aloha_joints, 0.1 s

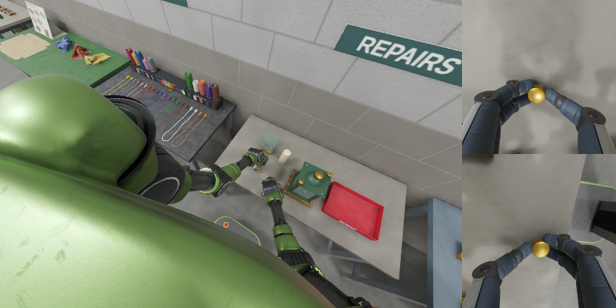R joints -34 3 67 -22 -37 -145, 435 -7 17, -6 -2 -100, -98 -21 7, 14, tips 0 -16 144, 12 14 146, -12 16 146. L joints -10 17 48 24 -32 141, 560 118 16, -5 3 -100, 85 -52 -6, 14, tips 0 16 144, 12 -15 145, -12 -16 146. Torso joints 831. Base. Camera 86 36 1019, 40 26 -88, 54 -84 0
[-0.168, 0.294, 0.831, 0.425, -0.562, 2.466, 0.11, 0.000, 0.016, 0.144, 0.012, -0.015, 0.145, -0.012, -0.016, 0.146, -0.595, 0.045, 1.166, -0.377, -0.649, -2.523, 0.11, 0.000, -0.016, 0.144, 0.012, 0.014, 0.146, -0.012, 0.016, 0.146, 0.831, 0.000, 0.000, 0.000]

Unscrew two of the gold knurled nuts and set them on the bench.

[-0.170, 0.290, 0.842, 0.412, -0.575, 2.472, 0.14, 0.000, 0.018, 0.144, 0.012, -0.017, 0.145, -0.012, -0.018, 0.146, -0.594, 0.043, 1.176, -0.367, -0.661, -2.533, 0.14, 0.000, -0.018, 0.144, 0.012, 0.016, 0.146, -0.012, 0.018, 0.146, 0.830, 0.000, 0.000, 0.000]
